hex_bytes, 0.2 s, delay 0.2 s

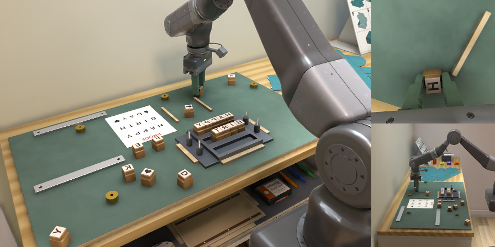R 27 493 1016, 0 100 0, -51 0 -86, 26. Base. Camera 528, -2 52 85, 100 3 0

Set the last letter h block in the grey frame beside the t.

81A8226CD8018047D4FFF800800800
